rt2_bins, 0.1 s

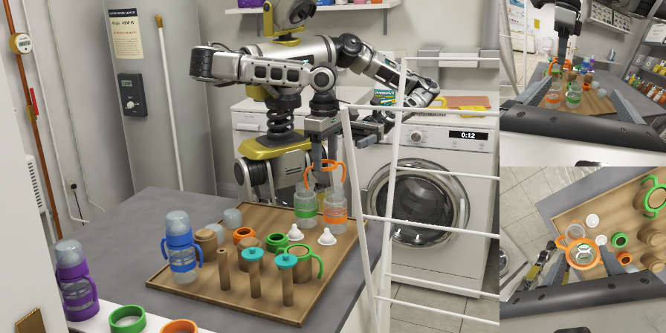R 503 -154 203, 0 -1 -100, 46 -89 0, 61. L 377 -17 195, 33 -94 -1, -94 -33 0, 110. Base. Camera 1519 -789 655, -86 37 -36, 42 91 -8

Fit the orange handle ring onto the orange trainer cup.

0 129 133 117 128 128 131 138 128 128 128 128 128 128 0 128 128 128
